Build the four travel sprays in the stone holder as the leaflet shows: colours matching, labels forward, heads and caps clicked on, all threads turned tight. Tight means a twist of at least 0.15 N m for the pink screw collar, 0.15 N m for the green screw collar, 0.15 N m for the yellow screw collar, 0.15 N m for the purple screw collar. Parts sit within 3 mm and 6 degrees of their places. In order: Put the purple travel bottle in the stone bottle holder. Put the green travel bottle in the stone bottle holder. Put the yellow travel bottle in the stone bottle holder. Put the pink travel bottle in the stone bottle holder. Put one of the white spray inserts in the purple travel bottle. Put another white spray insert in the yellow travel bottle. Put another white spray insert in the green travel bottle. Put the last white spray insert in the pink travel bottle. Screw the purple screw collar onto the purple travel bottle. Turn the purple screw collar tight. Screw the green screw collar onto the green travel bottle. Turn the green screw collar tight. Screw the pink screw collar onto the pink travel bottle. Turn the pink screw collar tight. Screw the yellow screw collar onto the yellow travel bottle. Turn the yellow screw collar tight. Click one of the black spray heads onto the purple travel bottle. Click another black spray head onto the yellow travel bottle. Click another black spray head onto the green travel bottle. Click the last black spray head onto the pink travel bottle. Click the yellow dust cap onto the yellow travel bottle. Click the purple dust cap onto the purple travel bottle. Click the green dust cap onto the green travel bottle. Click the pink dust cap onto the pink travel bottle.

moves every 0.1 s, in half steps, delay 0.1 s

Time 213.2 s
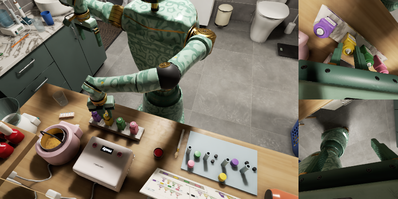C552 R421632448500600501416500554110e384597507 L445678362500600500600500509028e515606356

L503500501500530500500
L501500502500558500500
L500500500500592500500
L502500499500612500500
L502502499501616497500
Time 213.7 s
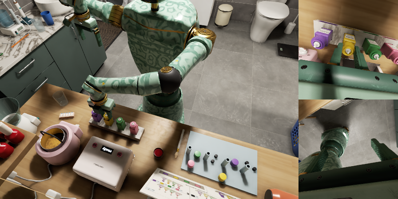C552 R421632448500600501416500554110e384597507 L445678362500600500584500446028e516612354

L500502500499616498500
L501502502499618498500
L503502501499618498500
L502502499500618500500
L502502499499618498500
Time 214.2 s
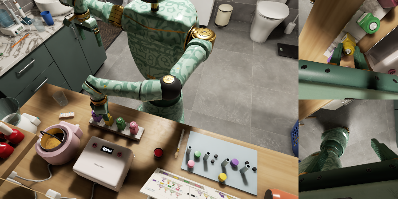C552 R421632448500600501416500554110e384597507 L445678362500600500501500400028e516619354

L502502499499618498500
L502502499499618498500
L502502499499618498500
L502502499497618499500
L501502502498618501500
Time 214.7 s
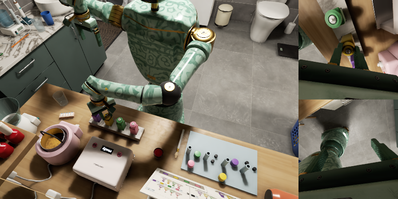C552 R421632448500600501416500554110e384597507 L445678362500600501411500454028e517627354

L501502502500618500500
L500502500499618498500
L500502500499618498500
L503502501500618500500
L503502501500618500500
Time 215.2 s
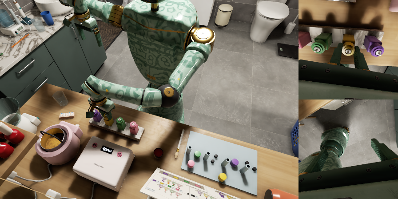C552 R421632448500600501416500554110e384597507 L445678362500600500427500568028e516635356

L503502501500618500500
L501502502499618498500e494532517
L501502502499618498500
L503504501499604498500
L503502501502576499500
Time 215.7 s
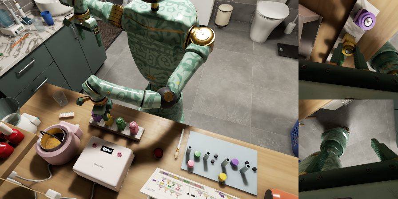C552 R421632448500600501416500554110e384597507 L445678362500600500516500599028e515641359

L503502501501544497500
L503502501499518498500
hold
hold
L503502501502500499511
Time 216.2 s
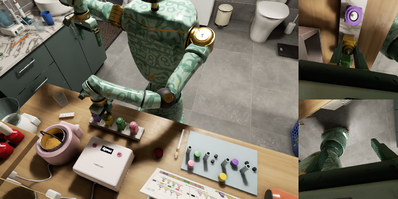C552 R421632448500600501416500554110e384597507 L445678362499600500543501590028e514644361

hold
L501502502499498498500
hold
hold
hold
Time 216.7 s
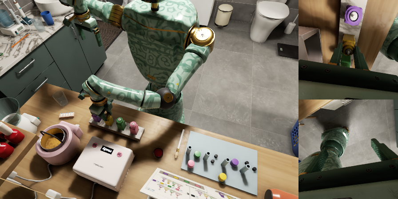C552 R421632448500600501416500554110e384597507 L445679362500600500543500590040e514644361

hold
hold
L501498502500498500500
L500498500500486500500
L502498499500466500500
L502498499500432500500
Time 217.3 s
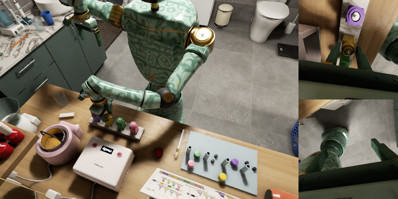C552 R421632448500600501416500554110e384597507 L445679362500600500531500595039e514643360

L501498502501402502500e505484490
L500498500501388502500
L501500502500386500500
L500498500498384501500
L500498500498384501500
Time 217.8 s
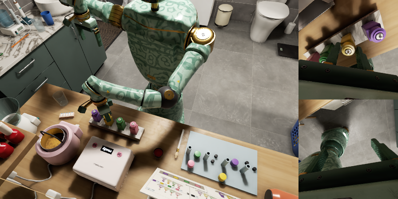C552 R421632448500600501416500554110e384597507 L445679362500600500436500577039e516636357

L502498499501386502500
L503498501501386502500
L501498502500384500500
L500498500500384500500
L500498500501386502500
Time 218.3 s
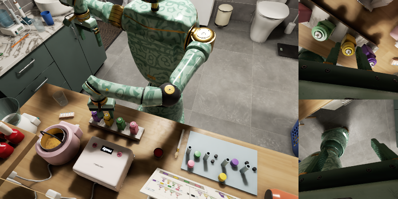C552 R421632448500600501416500554110e384597507 L445679362500600500400500491039e517630355

L500498500501386502500
L500498500500386500500
L501498502500386500500
L501498502500386500500
L502498499501384502500
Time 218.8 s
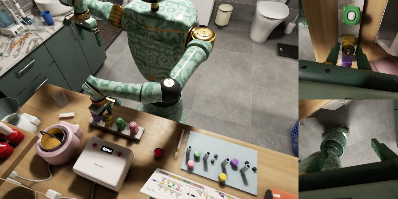C552 R421632448500600501416500554110e384597507 L445679362500600500461500408039e517622354

L500498500501384502500
L501498502500386500500
L501498502500386500500
L500498500501390502500
L500498500501418502500
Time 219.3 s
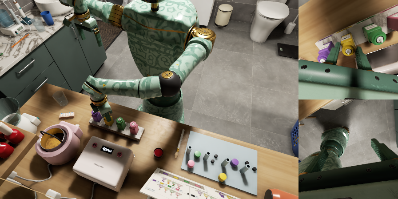C552 R421632448500600501416500554110e384597507 L445679362500600500570500429039e516613354

L503498501500452500500
L501498502500478500500
L501500502500494500479
hold
hold
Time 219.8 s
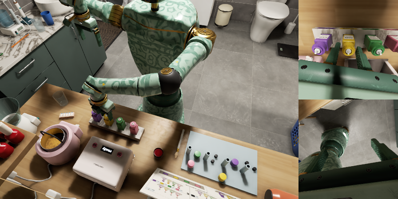C552 R421632448500600501416500554110e384597507 L445679362500600500584500447028e516611354

hold
L502500499500504500500
L502500499500524500500
L502500499500550500500
L500500500499580498500
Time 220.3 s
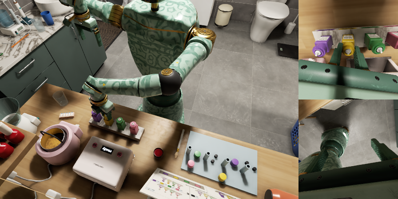C552 R421632448500600501416500554110e384597507 L445679362500600500577500436028e516612354

L500502500499604498500
L500502500499616498500
L502502499500618500500
L502502499500618500500
L502502499500618500500
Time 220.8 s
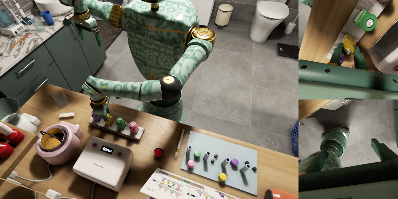C552 R421632448500600501416500554110e384597507 L445679362500600501477501403028e517621354

L500502500499618498500
L501502502497618499500
L501502502498618501500
L501502502500618500500
L500502500502618499500
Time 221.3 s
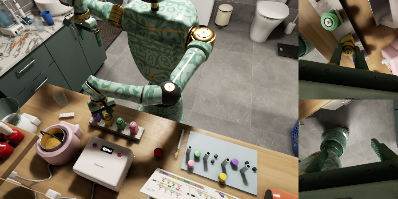C552 R421632448500600501416500554110e384597507 L445679362500600500406500466028e517627354

L501502502501618497500
L501502502500618500500
L503502501500620500500e498536511
L503502501500618500500
L503502501499614498500
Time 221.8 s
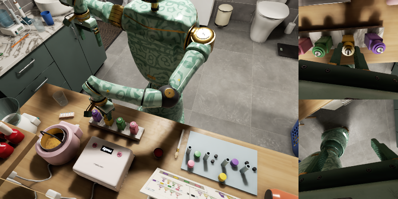C552 R421632448500600501416500554110e384597507 L445679362499600500435500576029e516637357

L503502501499596498500
L500502500499570498500
L501502502500538500500
hold
hold
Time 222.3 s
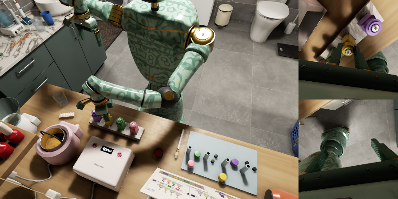C552 R421632448500600501416500554110e384597507 L445679362499600500482500598029e516640358

L503502501500502500510
hold
hold
hold
L500496500
L500480500
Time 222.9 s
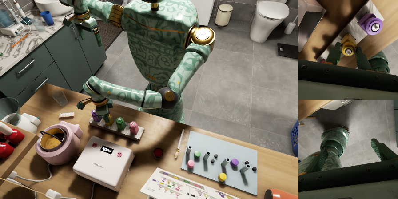C552 R421632448500600501416500554110e384597507 L445679362500600500483500599039e516640358

L501464502
L501454502
L502454499
L509470497
L521488494502496499500
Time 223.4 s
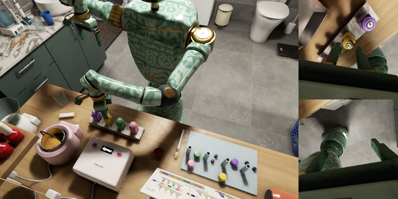C552 R421632448500600501416500554110e384597507 L445671362499600500483500599039e515634357

L544498486502492499500
L568500475500490500485
L594500466500486500500e589506457
L612498462500482500500e606504459
L619500459499476498500e615498465
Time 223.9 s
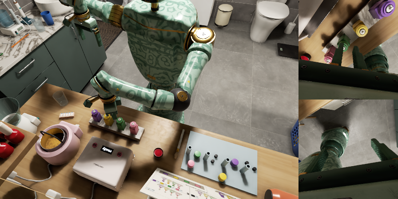C552 R421632448500600501416500554110e384597507 L462669355499600500474500596024e535634347

L622500460501472497500
L622500460501468497500
L623500457502466499500
L623500457502464499500
L624500459501462497500
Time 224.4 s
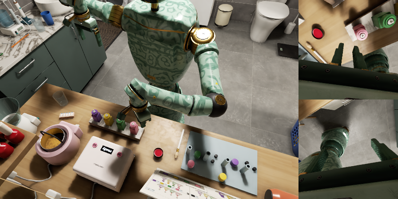C552 R421632448500600501416500554110e384597507 L491669345499600500451500587024e562632343

L622500460501460497500
L621500458501460497500
L623498457500462500500
L624500459500464500500
L624500459499466498500
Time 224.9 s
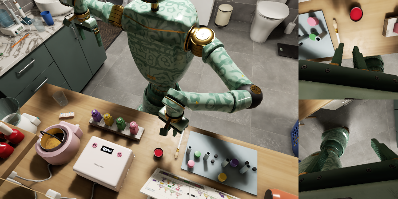C552 R421632448500600501416500554110e384597507 L524669334499600500423499564024e593628350

L621500458501470497500
L621500458501474497500
L618502461499478498500
L605514466500484500500
L585528471500488500500
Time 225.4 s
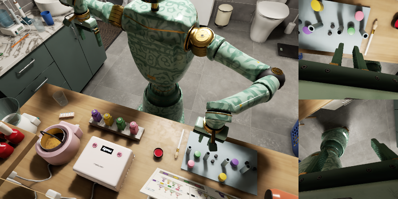C552 R421632448500600501416500554110e384597507 L559670322500600500408500540024e617620367

L561534480499492498500
L536532489497494499500
L518518496
hold
L500500500
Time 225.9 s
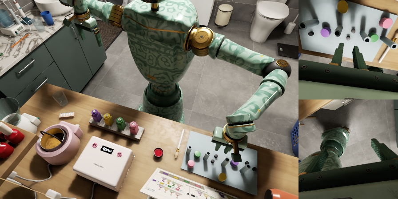C552 R421632448500600501416500554110e384597507 L571677317500600500406500535024e620618371

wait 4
L498498501
hold
hold
hold
L501510504
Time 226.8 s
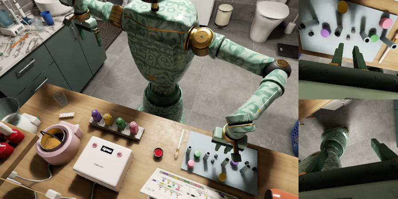C552 R421632448500600501416499554110e384597507 L570677317500600500406500535024e619618371

L500524506
L499542504
L501556502
L501566502
L500564500500500500500
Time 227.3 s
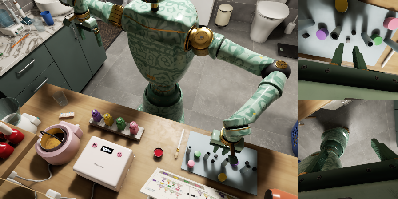C552 R421632448500600501416500554110e384597507 L570688318500600500406500535024e619620370

L500548500
L501528502
L501512502
hold
L500500500
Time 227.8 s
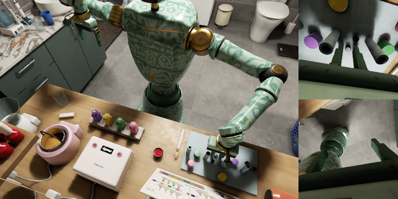C552 R421632448500600501416500554110e384597507 L570697318500600500406500534024e618622369

L500500500500500500476
hold
hold
hold
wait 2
L501480502
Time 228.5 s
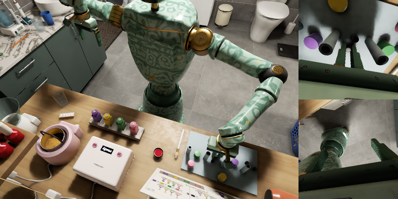C552 R421632448500600501416500554110e384597507 L570697318500600500406500534012e618622369

L501456502
L496426501
L491404503
L472396510
L447406519
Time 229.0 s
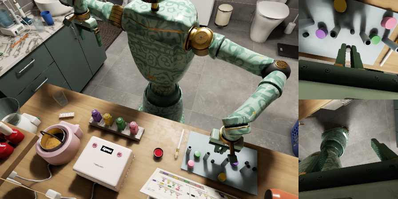C552 R421632448500600501416499554110e384597507 L569680319500600499406500534012e619619371

L415436531
L393466539
L379488542
L373496544e425528440
L374498546e415522442
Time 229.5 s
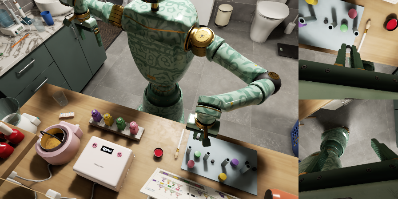C552 R421632448500600501416499554110e384597507 L540668329501600500406501535012e605625357

L374498546e407516444
L372500546
L372500546499500503500
L374498546
L376498545
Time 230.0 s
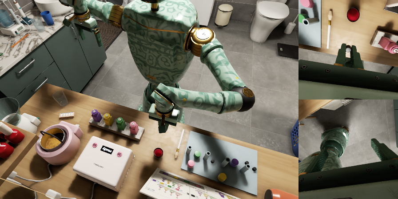C552 R421632448500600501416499554110e384597507 L506668342501600500406501535012e576628344

L374500546
L374500546
L374500546
L374500546e375504518
L375500548
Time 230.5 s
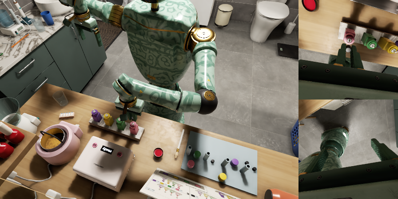C552 R421632448500600501416499554110e384597507 L472668354501600500406501535012e541627344

L375500548
L376498545
L378500544
L389500540
L408500533
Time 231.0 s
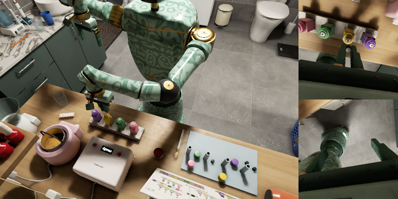C552 R421632448500600501416499554110e384597507 L439668366501600500406501535012e509625359

L435500521
L462500512
L482500504501500502500
hold
hold
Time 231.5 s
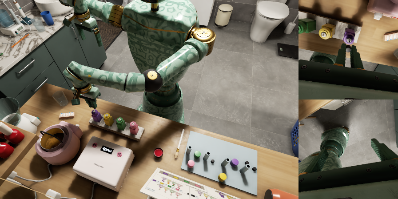C552 R421632448500600501416499554110e384597507 L429668370500600500406500535012e500624368

hold
hold
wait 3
L500504494
L498510488
L497512491
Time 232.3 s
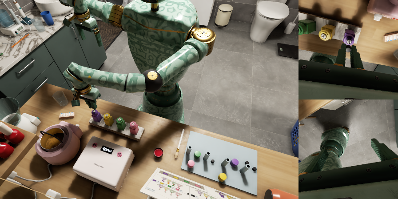C552 R421632448500600501416500554110e384597507 L429669369500600500406500535012e500624368

L498510494
L500508500
L500508500
hold
L501502502
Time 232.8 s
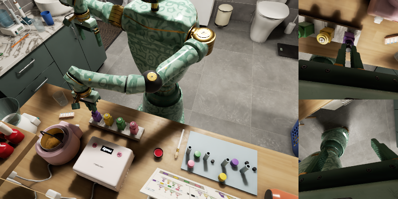C552 R421632448500600501416500554110e384597507 L428671367500600500406500535012e500626368

L501502502
L502504499
hold
hold
L501500502
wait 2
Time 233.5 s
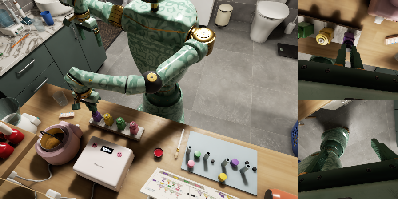C552 R421632448500600501416500554110e384597507 L428672367500600500406500535012e500626368

hold
L500500500
L500502500500500500511
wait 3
L503496501
L503488501
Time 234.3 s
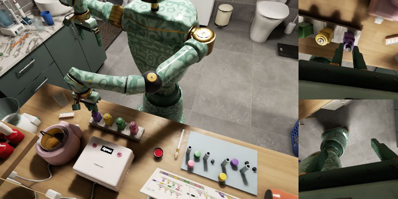C552 R421632448500600501416500554110e384597507 L428673368500600500406500535023e500626368

L500478500
L500480500
L501488502
hold
hold
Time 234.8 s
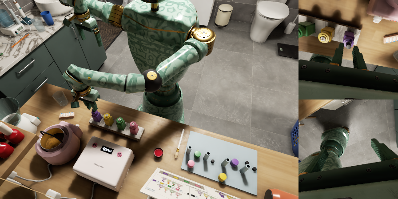C552 R421632448500600501416500554110e384597507 L428669367500600500406500535023e500624368

L500498500500500500483
hold
hold
hold
L503500501
L503504501
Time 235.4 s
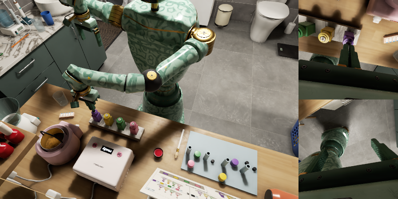C552 R421632448500600501416500554110e384597507 L428669367500600500406500535003e500624368

L501508502
L500510500
L500508500
hold
hold
L500508500
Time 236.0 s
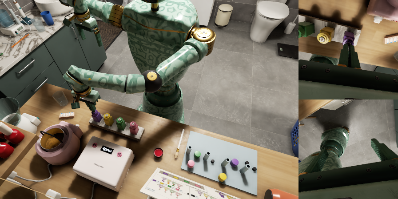C552 R421632448500600501416500554110e384597507 L428670368500600500406500535003e500625368

L502514499
L502518499
L502522499
hold
L502520499
L500512500
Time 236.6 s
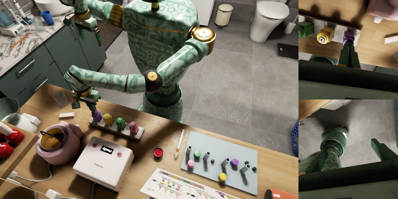C552 R422632448500600501416499554110e384597507 L428671368499600500406500535003e500626368

L502504499
hold
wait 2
L500504500
hold
L500502500
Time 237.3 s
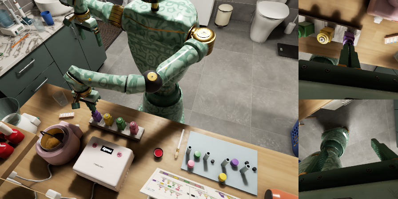C552 R421632448500600501416500554110e384597507 L428671368500600500406500535003e500625368

L502492499
L502480499
L510482498
L521492494
L547498483500498500500
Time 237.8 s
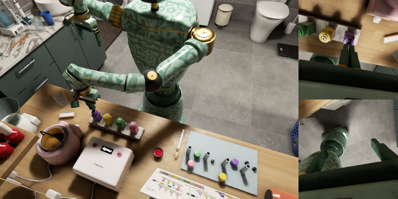C552 R421632448500600501416500554110e384597507 L430668367500600500406500535003e502624366

L572498476500496500521
L599500468500496500500
L618500461502496499500
L627500458502494499500
L628500460501494497500e623508451
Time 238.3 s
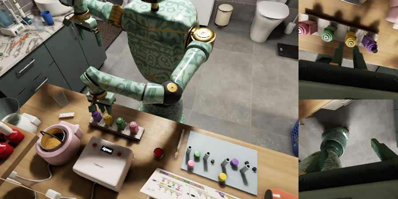C552 R421632448500600501416500554110e384597507 L453668359499600499405499531024e528626348

L628500460501494497500
L628498460501492497500
L627500458501490497500
L627500458501488497500
L630500459501488497500
